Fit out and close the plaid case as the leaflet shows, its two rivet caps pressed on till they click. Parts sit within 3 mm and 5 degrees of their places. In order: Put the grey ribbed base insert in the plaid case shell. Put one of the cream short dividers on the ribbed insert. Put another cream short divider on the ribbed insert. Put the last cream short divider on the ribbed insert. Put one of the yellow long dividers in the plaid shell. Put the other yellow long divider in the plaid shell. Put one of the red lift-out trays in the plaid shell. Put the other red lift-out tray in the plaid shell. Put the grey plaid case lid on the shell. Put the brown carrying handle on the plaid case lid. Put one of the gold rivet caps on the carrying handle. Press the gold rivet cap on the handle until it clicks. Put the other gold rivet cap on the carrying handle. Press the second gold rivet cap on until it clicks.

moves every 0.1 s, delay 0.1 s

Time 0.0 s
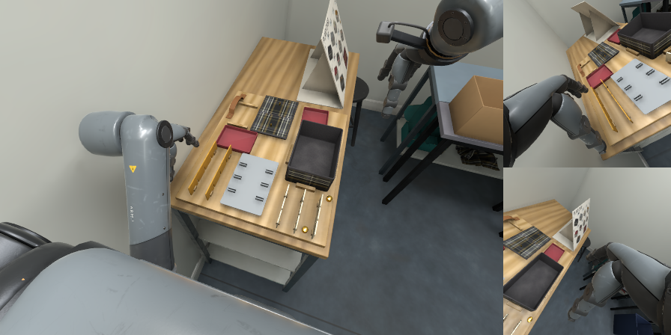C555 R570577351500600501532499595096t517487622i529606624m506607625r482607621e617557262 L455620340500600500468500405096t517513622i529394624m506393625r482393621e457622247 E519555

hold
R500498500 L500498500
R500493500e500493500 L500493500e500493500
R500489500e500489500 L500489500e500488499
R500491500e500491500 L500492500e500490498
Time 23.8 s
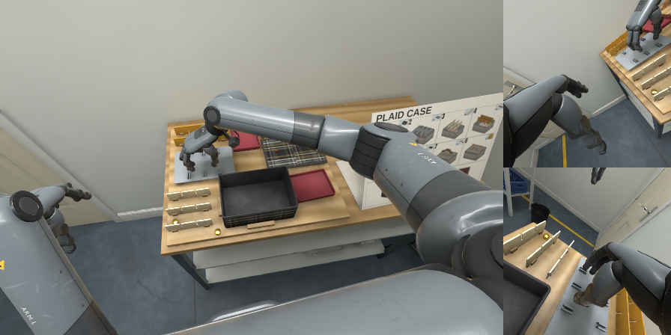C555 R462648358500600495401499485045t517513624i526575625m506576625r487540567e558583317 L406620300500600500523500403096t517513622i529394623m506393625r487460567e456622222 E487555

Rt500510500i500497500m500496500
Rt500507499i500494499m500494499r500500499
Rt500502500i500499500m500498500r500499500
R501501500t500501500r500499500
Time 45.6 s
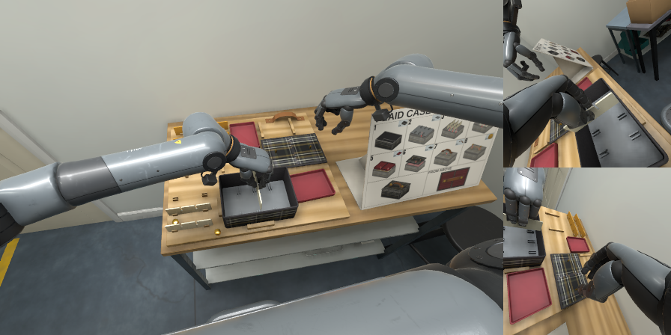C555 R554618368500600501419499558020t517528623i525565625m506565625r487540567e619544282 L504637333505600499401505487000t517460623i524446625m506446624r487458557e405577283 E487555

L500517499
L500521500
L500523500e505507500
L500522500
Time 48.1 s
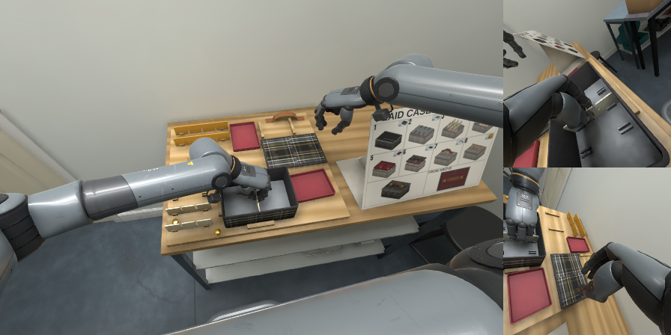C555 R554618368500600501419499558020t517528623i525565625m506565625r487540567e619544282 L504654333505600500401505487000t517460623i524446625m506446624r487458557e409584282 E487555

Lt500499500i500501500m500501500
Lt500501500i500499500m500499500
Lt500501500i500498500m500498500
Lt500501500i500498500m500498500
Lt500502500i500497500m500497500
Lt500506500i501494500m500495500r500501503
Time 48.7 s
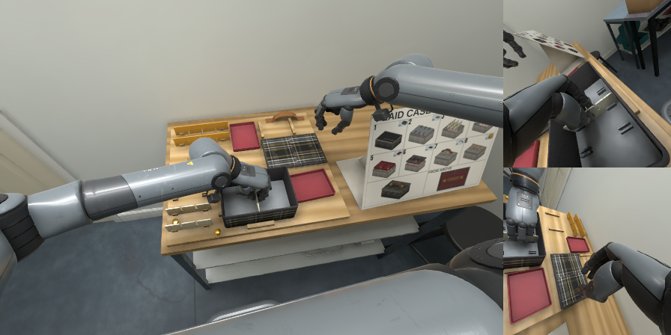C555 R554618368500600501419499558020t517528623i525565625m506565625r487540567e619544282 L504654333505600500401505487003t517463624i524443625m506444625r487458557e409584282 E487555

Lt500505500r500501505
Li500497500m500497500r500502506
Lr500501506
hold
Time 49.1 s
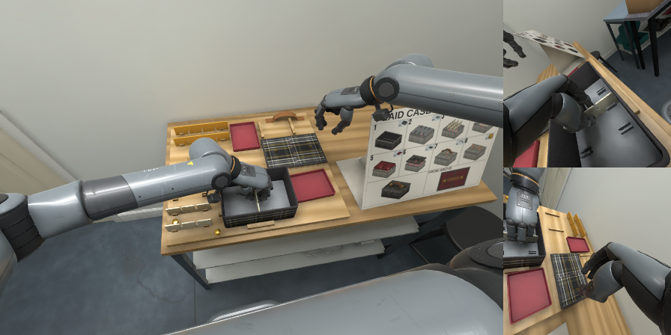C555 R554618368500600501419499558020t517528623i525565625m506565625r487540567e619544282 L504654333505600500401505487013t517468624i525438625m506439625r487460563e409584282 E487555

Lr500500503
hold
hold
L500488500t500503500i500498500m500497500
L499477499
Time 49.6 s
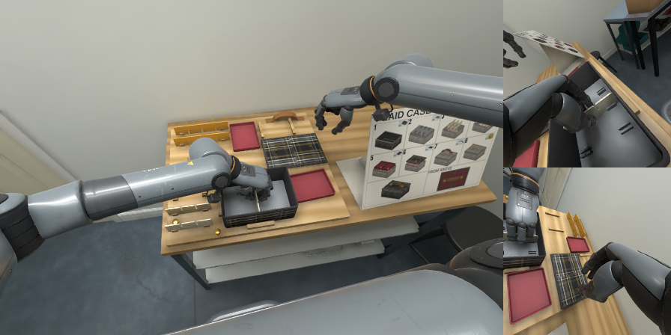C555 R554618368500600501419499558020t517528623i525565625m506565625r487540567e619544282 L504654333505600500401505487013t517468624i525438625m506439625r487460566e409584282 E487555

L495476499500495500500t500502500
L490480498499489501500
L486484497499485501500
L484489497500483500500
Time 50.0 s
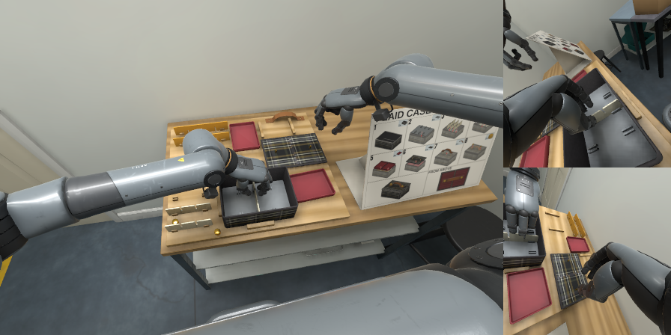C555 R554618368500600501419499558020t517528623i525565625m506565625r487540567e619544282 L503646333505600501402505482018t517470624i525436625m506436625r487460567e404581280 E487555

L483491497500482500500
L482492496500482500500
L481493496500482501500
L481494496499483501500
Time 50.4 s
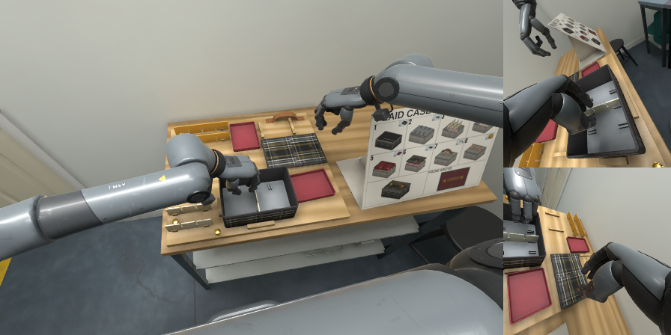C555 R554618368500600501419499558020t517528623i525565625m506565625r487540567e619544282 L494640332504600502412504453018t517470624i525436625m506436625r487460567e397583272 E487555

L480494497499483500500
L479496497500482500500
L479496497500482501500
L479497496499483501500
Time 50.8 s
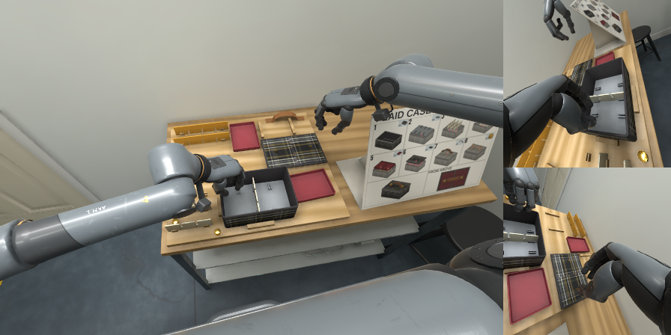C555 R554618368500600501419499558020t517528623i525565625m506565625r487540567e619544282 L485637330503600502428504431018t517470624i525436625m506436625r487460567e392586262 E487555

L480497496499483501500
L479498497500483501500e494503484
L479499497500483500500e495502485
L479500496499482501500
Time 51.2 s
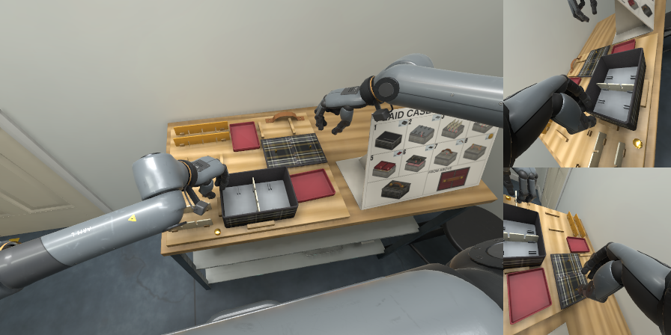C555 R554618368500600501419499558020t517528623i525565625m506565625r487540567e619544282 L476636329502600502448503414018t517470624i525436625m506436625r487460567e389588254 E487555

L480501496499482501500
L480503497500483501500
L480504497500483500500
L481505497499482500500
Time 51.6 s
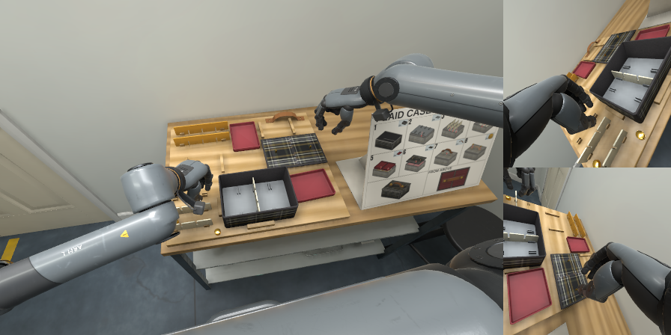C555 R554618368500600501419499558020t517528623i525565625m506565625r487540567e619544282 L467636327501600502473502404018t517470624i525436625m506436625r487460567e388590248 E487555

L483507497499482501500
L484509497500483501500
L487512498500484500500
L490513498499486500500e505507496
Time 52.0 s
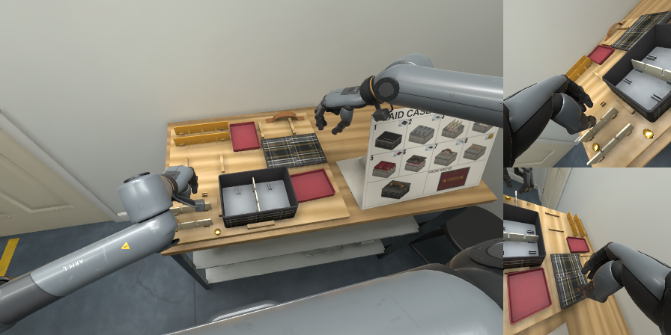C555 R554618368500600501419499558020t517528623i525565625m506565625r487540567e619544282 L459639326500600501501501400018t517470624i525436625m506436625r487460567e389594242 E487555

L493514499499490501500
L496515499500495501500
L498510499500498500500
hold
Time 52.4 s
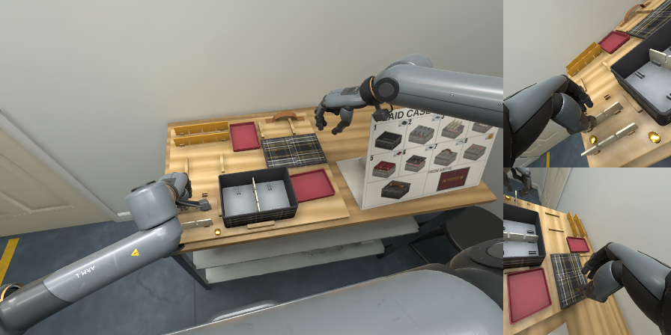C555 R554618368500600501419499558020t517528623i525565625m506565625r487540567e619544282 L455646325500600501516501401018t517470624i525436625m506436625r487460567e391597241 E487555

hold
L500505501500499501500
L500512502
L500515501
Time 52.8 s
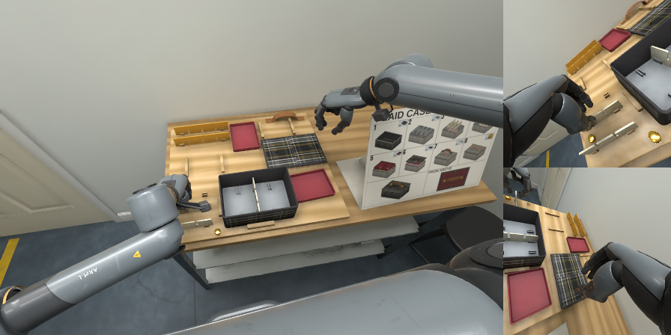C555 R554618368500600501419499558020t517528623i525565625m506565625r487540567e619544282 L455647326500600500517500402018t517470624i525436625m506436625r487460567e392598241 E487555

L500515500501500500500
L500513499
L500511499
L500507500
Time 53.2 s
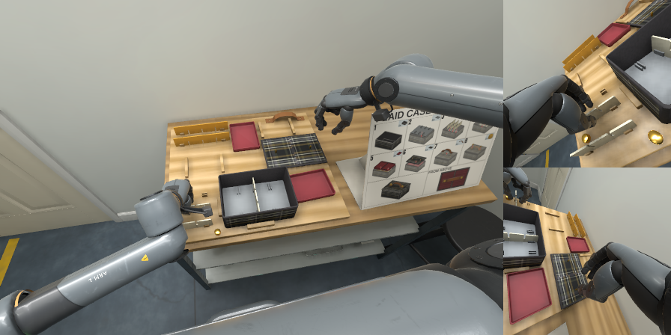C555 R554618368500600501419499558020t517528623i525565625m506565625r487540567e619544282 L455654326499600501518501402018t517470624i525436625m506436625r487460567e393600239 E487555

hold
hold
hold
Lt500494500i499506500m500505500
hold
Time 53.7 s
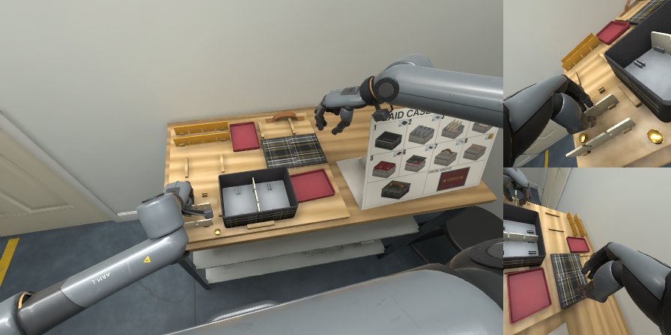C555 R554618368500600501419499558020t517528623i525565625m506565625r487540567e619544282 L455656326499600501518501402018t517470624i525436625m506436625r487460567e394600239 E487555

Li499507500m500505500
Lt500495500i499507499m500505500
Lt500495500i499507499m500505500
Lt500495500m500505500
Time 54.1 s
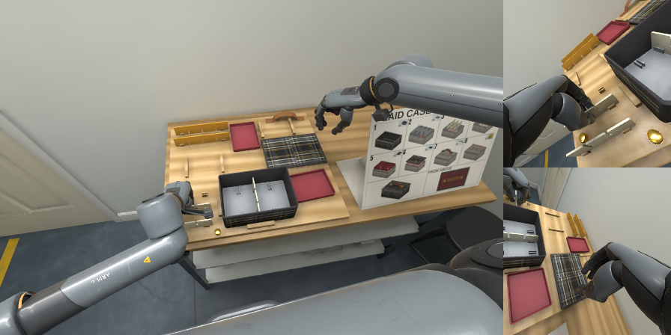C555 R554618368500600501419499558020t517528623i525565625m506565625r487540567e619544282 L455656326499600501518501402004t517464624i524444625m506442625r487460567e394600239 E487555

Lt500499500i500501500
Lt501492497i500504498m500503498r500500499
Lt502484494i499508497m500505497r500500497
Lt503480491i499511495m500507495
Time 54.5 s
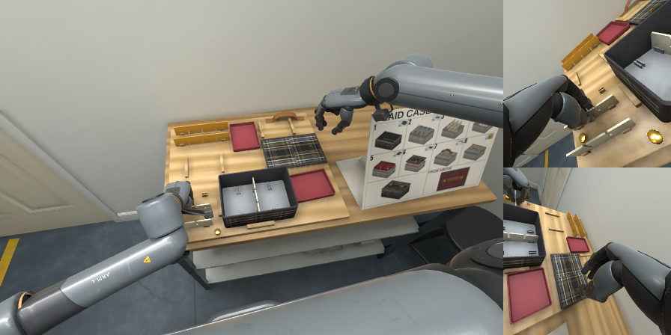C555 R554618368500600501419499558020t517528623i525565625m506565625r487540567e619544282 L455655326499600501518501402001t517463624i524446625m506446625r487460567e394600239 E487555

Lr500500497
L500495499t502481493i499512496m500508496r500500497
L500487500r500500497
L500481500500501500500i499512495r500500497e494493505
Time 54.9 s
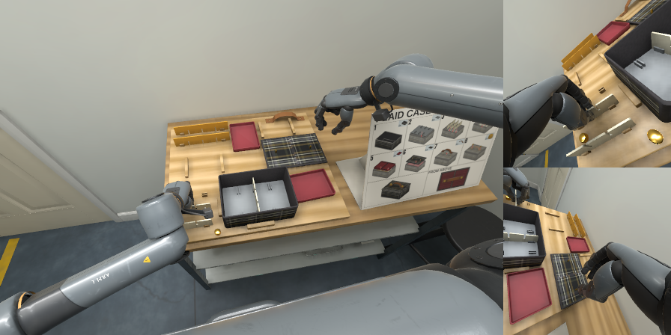C555 R554618368500600501419499558020t517528623i525565625m506565625r487540567e619544282 L455655326499600501518501402000t517461623i524447625m506446624r487460562e394600239 E487555

L501477500500502500500
L502475500499505500500r500499497
L504474501500511500500
L506476501500516500500
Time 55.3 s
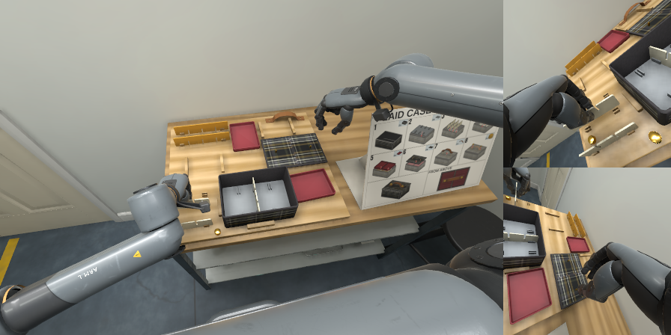C555 R554618368500600501419499558020t517528623i525565625m506565625r487540567e619544282 L456645326499600501514501401000t516461623i524447625m506446624r487460559e391597241 E487555

L508478501500518500500t503481492r500499499
L510480502500518500500
L512481502500518500500
L513482502500518500500
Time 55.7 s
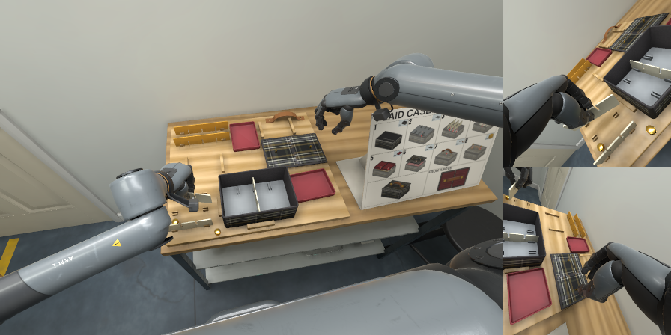C555 R554618368500600501419499558020t517528623i525565625m506565625r487540567e619544282 L459635326499600501488501401000t516460623i524447625m506446624r487458557e386590244 E487555

L514483503500518499500
L516485503500518499500
L517487503500518500500e498485517
L518489503500518500500
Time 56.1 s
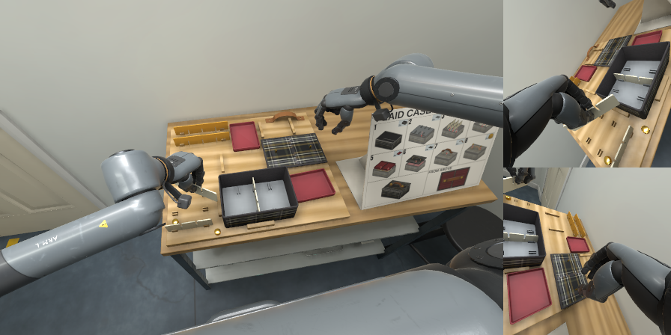C555 R554618368500600501419499558020t517528623i525565625m506565625r487540567e619544282 L465629327500600502464501407000t516460623i524447625m506446624r487458557e384584249 E487555

L518490503500518500500
L519492502500518499500
L520493503500518499500
L519495503500518500500
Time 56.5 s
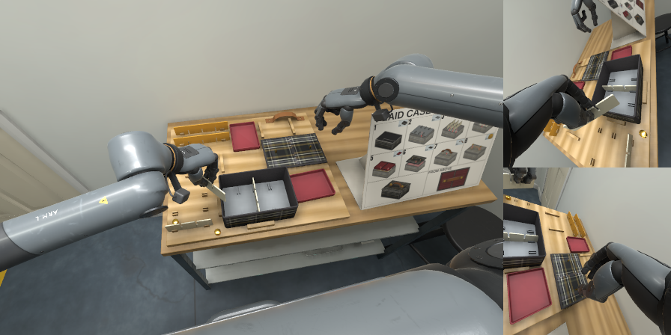C555 R554618368500600501419499558020t517528623i525565625m506565625r487540567e619544282 L474624328500600502437501423000t516460623i524447625m506446624r487458557e385579257 E487555

L519498503500518500500
L519500503500518500500
L518502503500518500500
L517505503500518500500
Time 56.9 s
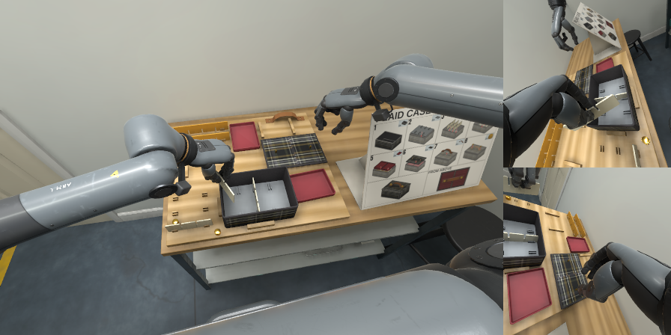C555 R554618368500600501419499558020t517528623i525565625m506565625r487540567e619544282 L483623330500600501417501443000t516460623i524447625m506446624r487458557e388576266 E487555

L516507502500518499500
L513510502500518499500
L510513502500516500500
L508514501500513500500
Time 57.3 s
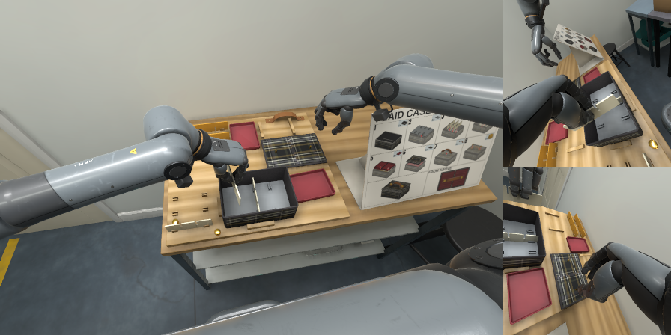C555 R554618368500600501419499558020t517528623i525565625m506565625r487540567e619544282 L489626331501600501405501469000t516460623i524447625m506446624r487458557e393575273 E487555

L504516500500508500500
L502513500500504500500
hold
Lt504482493i499512495r500499499
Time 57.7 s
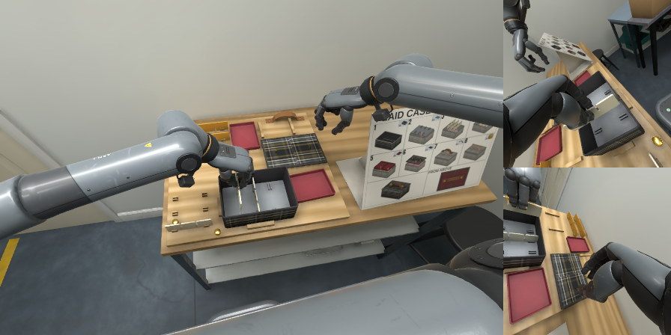C555 R554618368500600501419499558020t517528623i525565625m506565625r487540567e619544282 L492633331501600501402501482000t516460623i524447625m506446624r487458557e397577276 E487555

hold
hold
L499504500499500498500
L498508500498499496500
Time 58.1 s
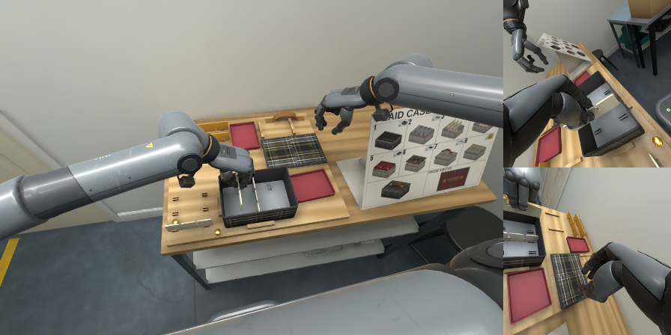C555 R554618368500600501419499558020t517528623i525565625m506565625r487540567e619544282 L492633331501600501402501482000t517461623i524447625m506446624r486457556e397577276 E487555

L498510500498499497500
L499511500
L501514499
L500518499
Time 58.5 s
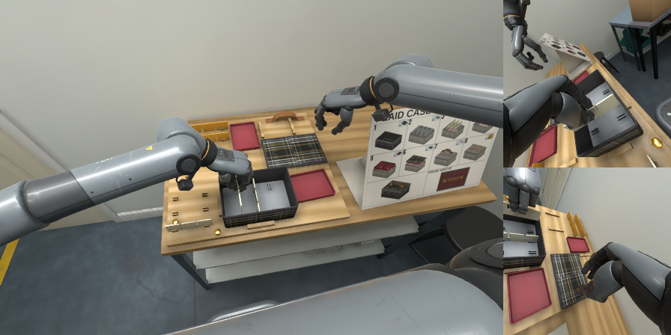C555 R554618368500600501419499558020t517528623i525565625m506565625r487540567e619544282 L492637331505600498402504482000t517461623i524447625m506446624r486457556e397579274 E487555

L500521500
L500522500
L500520500
L500516499
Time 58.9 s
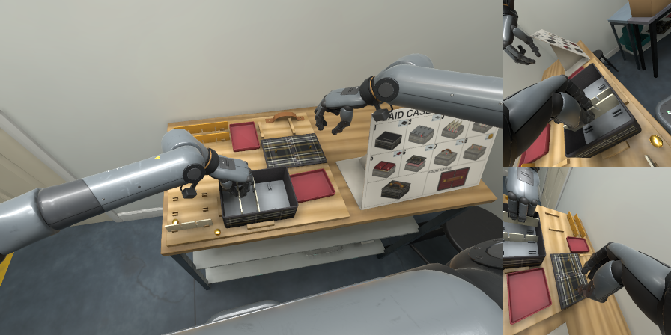C555 R554618368500600501419499558020t517528623i525565625m506565625r487540567e619544282 L492646331505600498402504482000t517461623i524447625m506446624r486457556e399583274 E487555

L500509500
hold
hold
hold
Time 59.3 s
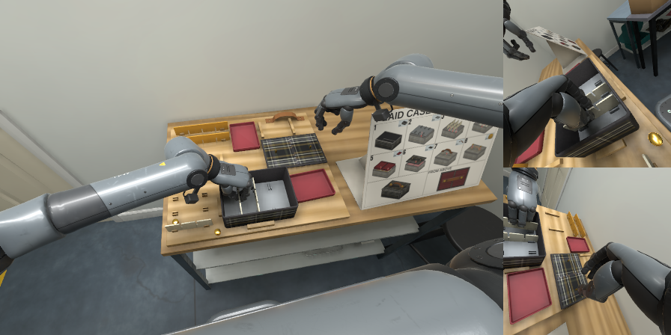C555 R554618368500600501419499558020t517528623i525565625m506565625r487540567e619544282 L492651331505600498402504482000t517461623i524447625m506446624r486457556e400585273 E487555

L500501499
L500503499500501500500
L501505500
L501505500
L500505500
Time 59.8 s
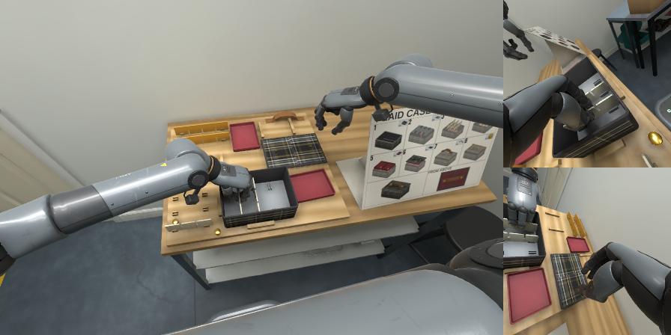C555 R554618368500600501419499558020t517528623i525565625m506565625r487540567e619544282 L492652331505600498402504482000t517461623i524447625m506446624r486457556e400585273 E487555

L499506500
L500506499
L500505499
L500503500i499513495m500507497
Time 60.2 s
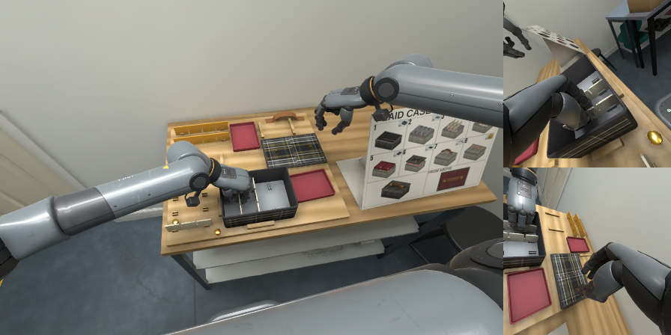C555 R554618368500600501419499558020t517528623i525565625m506565625r487540567e619544282 L492654331505600498402504483000t517461623i524447625m506446624r486457556e401586273 E487555

L500500500
hold
hold
hold
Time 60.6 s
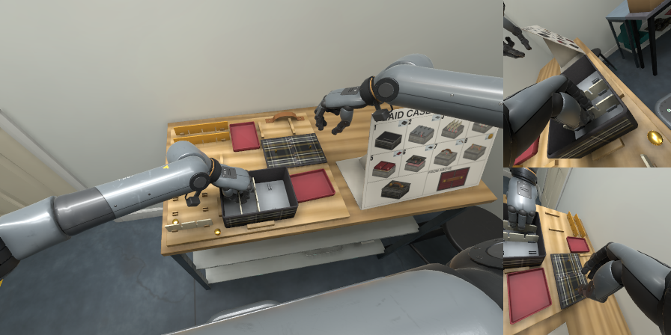C555 R554618368500600501419499558020t517528623i525565625m506565625r487540567e619544282 L492654331505600498402504483000t517461623i524447625m506446624r486457556e401586273 E487555

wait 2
Lt501491497i499507498m500503499
Lt500501500i500501500m500501500
Li500499500m500499500
Lt500501500i500498500m500498500
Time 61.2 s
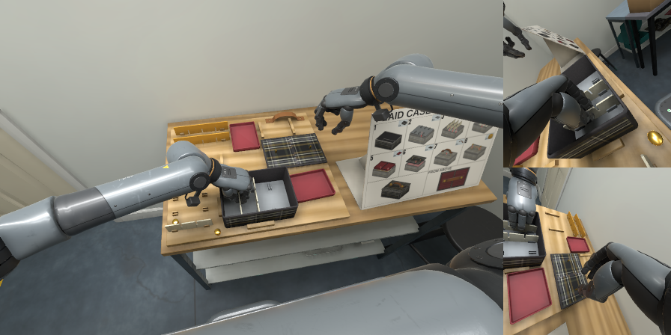C555 R554618368500600501419499558020t517528623i525565625m506565625r487540567e619544282 L492654331505600498402504483000t517462624i524447626m506446625r486457556e401586273 E487555

Lt500501500i500497500m500497500
Lt500502500i500497500m500497500
Lt500506500i501493500m500495500r500501504
Lt500504500i501494499r500501505
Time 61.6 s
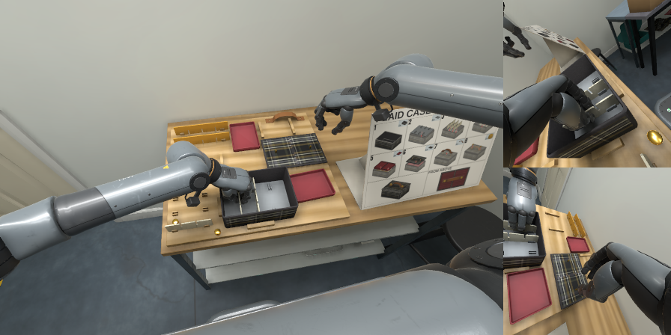C555 R554618368500600501419499558020t517528623i525565625m506565625r487540567e619544282 L492654331505600498402504482004t516464624i524444625m506443625r486457556e401586273 E487555

Lr500501505
Lr500501505
Lr500501505
Lr500501504
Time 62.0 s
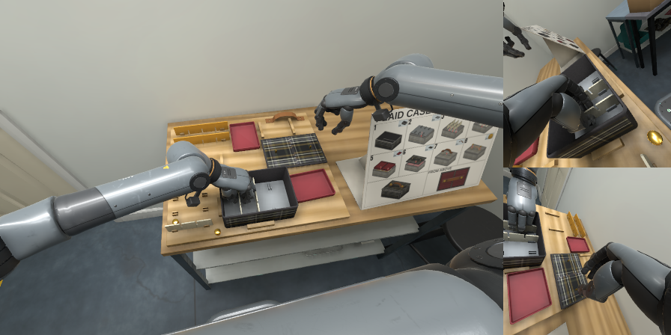C555 R554618368500600501419499558020t517528623i525565625m506565625r487540567e619544282 L492654331505600498402504482013t516468624i525438624m506439625r487459562e401586273 E487555

Li500501500
hold
hold
Rt500502500i500498500m500499500 L500488500
R498499499t501506499i500496499m500497499r500500498 L499475500
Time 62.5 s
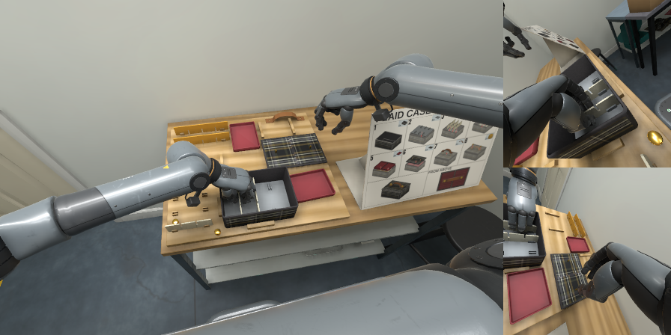C555 R554618368500600501419499558020t517528623i525565625m506565625r487540567e619544282 L492654331505600498402504483013t516468624i525439624m506439625r487460566e401586273 E487555

R490496494500502500500t500501500i500499500m500499500r500499500 L494465500500498500500
R479493488500504500500r500500501 L489460501500495500500
R467496481500508500500r500500501 L480458502500492500500
R457502475500511500500 L471460504500489500500
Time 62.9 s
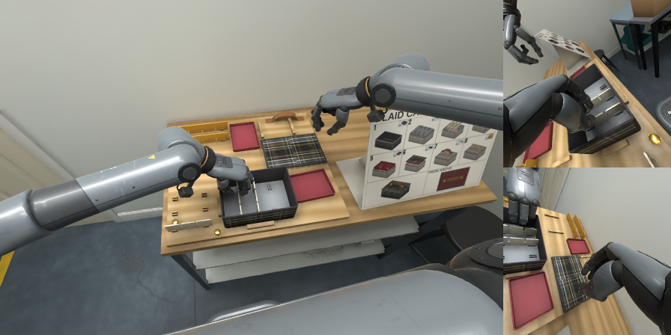C555 R549617366500600501421499561016t517531623i525563625m506563624r487540566e619543282 L489640331505600499402504479012t516468624i525439624m506439625r487460566e396581272 E487555

R453507473500511500500 L463466505500488501500
R452508473500511500500 L459471505500488501500
R453510474500511500500 L456475506500489501500
R454510474500511500500 L454479507500489501500
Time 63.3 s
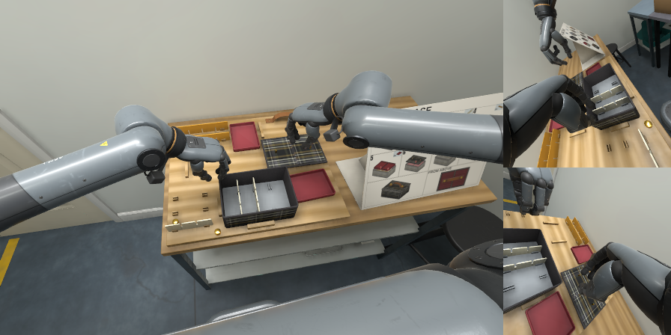C555 R533618356500600501430500571017t517530623i525564625m506564624r487540567e618553285 L477626333504600500407504464012t516468624i525439624m506439625r487460566e386572264 E487555

R453511474500510500500 L452482507499489500500e482475476
R453512474501510500500 L451485506499489500500
R453512474501510500500 L450488507500488501500
R454513474500510500500 L450491507500488501500
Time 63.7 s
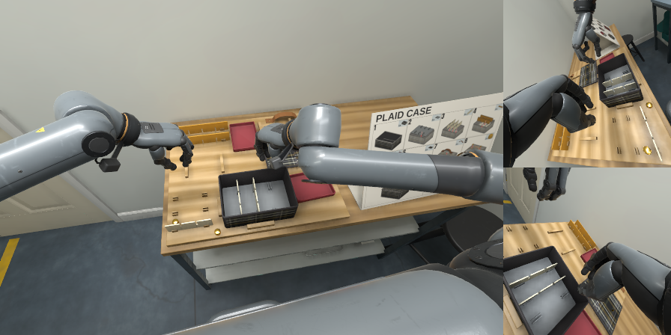C555 R509624343501600501444500583017t517530623i525564625m506564624r487540567e609575292 L453616336503600501415503447012t516468624i525439624m506439625r487460566e377562253 E487555

R454514474500510500500e456539515 L450492507500489501500
R454515474500510500500e452535513 L449495507500489501500
R454516474500510500500e449533509 L449497507500488501500
R455517474500510500500e447530504 L450500507499487501500
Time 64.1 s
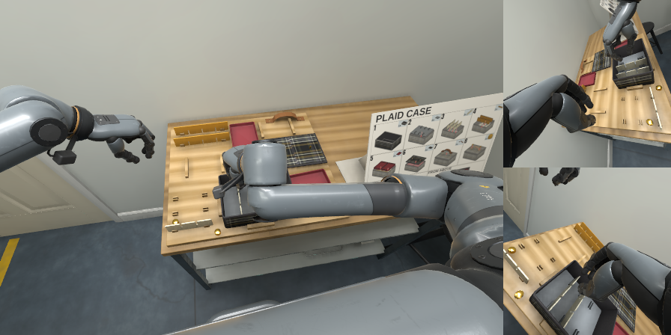C555 R489630331500600501458499591017t517530623i525564625m506564624r487540567e589593299 L431613339502600501426502433012t516468624i525439624m506439625r487460566e374555244 E487555

R455518474500510500500e446525500 L453503506499488501500
R456519474500511500500e446522496 L459507505500489501500
R459519476500510500500e450517492 L472510503500493501500
R465519480500509501500e458513490 L484510502500496501500
